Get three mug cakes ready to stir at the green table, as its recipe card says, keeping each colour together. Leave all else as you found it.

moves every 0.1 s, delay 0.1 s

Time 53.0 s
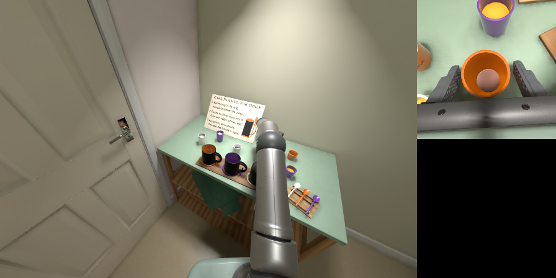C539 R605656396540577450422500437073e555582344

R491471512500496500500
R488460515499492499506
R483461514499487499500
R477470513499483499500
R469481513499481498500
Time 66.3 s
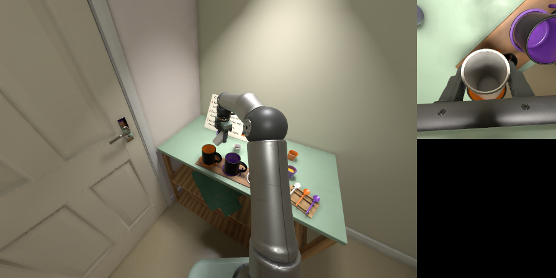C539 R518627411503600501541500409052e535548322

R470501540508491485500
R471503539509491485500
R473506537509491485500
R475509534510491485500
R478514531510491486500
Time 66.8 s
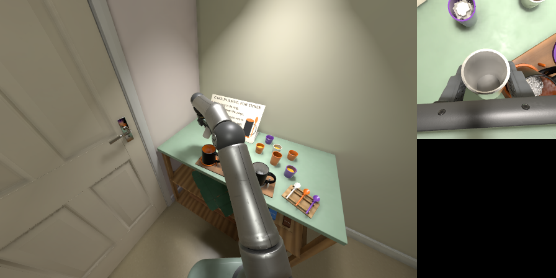C539 R502629432529594520556500417052e516566334

R481518527511491486500
R484523525511491486500
R488528521511491487500
R491533517512491488500
R495536511512492489500
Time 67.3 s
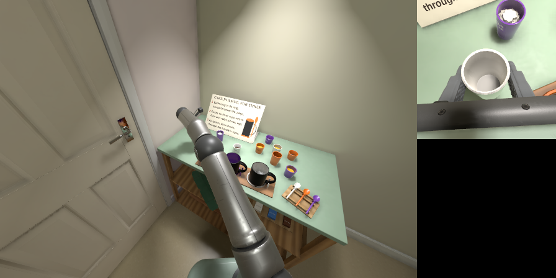C539 R492641445546577544569500428052e501581337

R498536507510493490500
R501529504506496493500
R502519501
R502510499
R501503500500500500500
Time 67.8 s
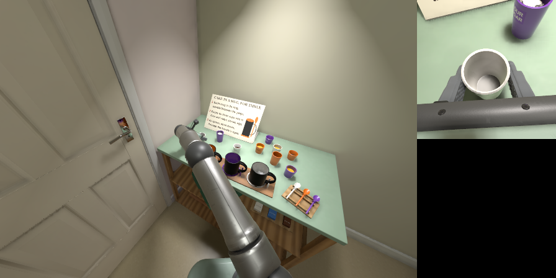C539 R491656448551564557575500434052e493587336

hold
hold
R501500499
hold
R500500500500500500522
hold
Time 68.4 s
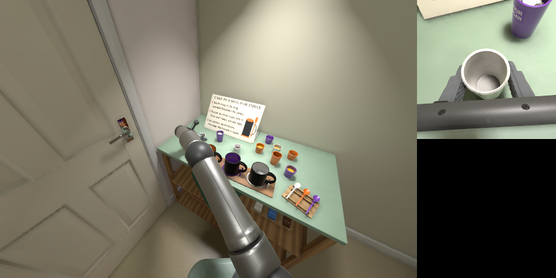C539 R491656448551564557575500434052e493587336

hold
hold
R499497498
R496491495
R491480490
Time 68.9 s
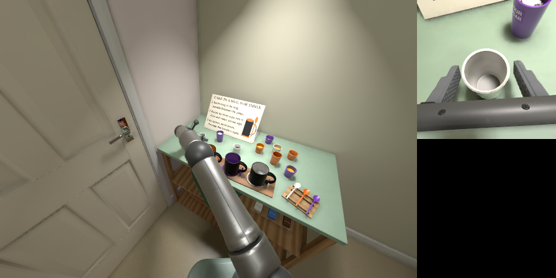C539 R490655447551564557575500434074e493586335

R486468484499502501500
R495464486498505502500
R514469496497508503500
R533482507496509503506
R543495513497509503500
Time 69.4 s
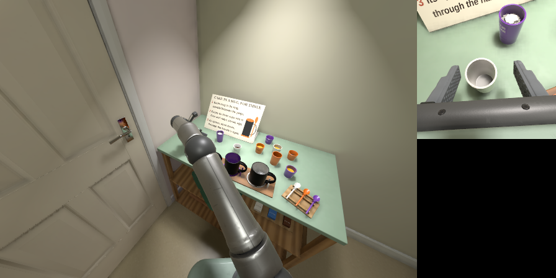C539 R491639443553568551569500428077e494577332

R548505515497508503500
R548508515498508503500
R540508512498506502500
R527506508499504502500
R515503505
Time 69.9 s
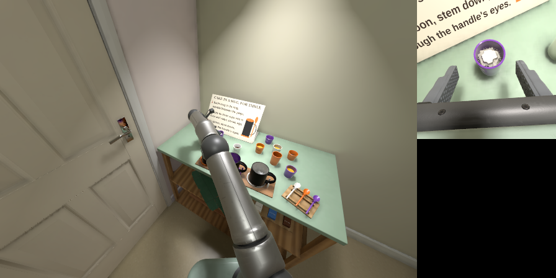C539 R515642450556573540558500419080e506583340

R506501502500501500500
hold
hold
hold
R502507503
R506515505
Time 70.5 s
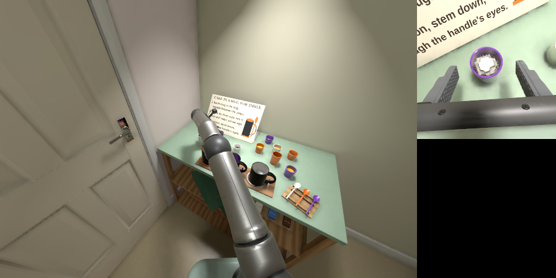C539 R518642451556573539557500418080e508585342

R512526508
R514529510
R512525508
R507515505
R502506502
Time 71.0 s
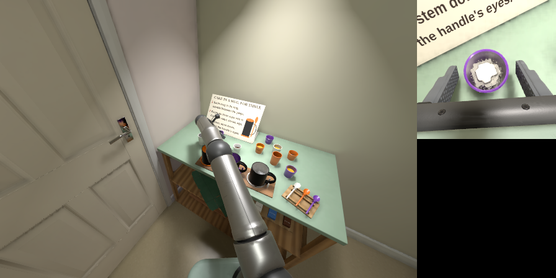C539 R523654455556573539557500418080e511594345

hold
hold
R500500500500500500460
R500500500500500500460
R500500500500500500460
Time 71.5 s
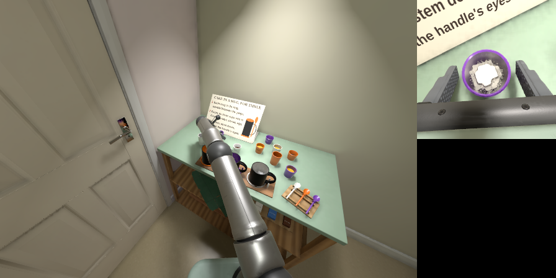C539 R524656455556573539557500418069e511596346

R500499500500500500490
R500498500500500500490
R500491499500500500490
R501482496500501500500
R501471483499504501500
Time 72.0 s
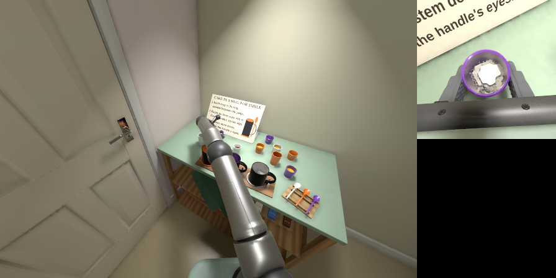C539 R524655455556573539557500418051e511595346

R501465469498507502500
R501465457498507504500
R501473451497507506500
R501477447495508508500
R500481445494508509500e508452466
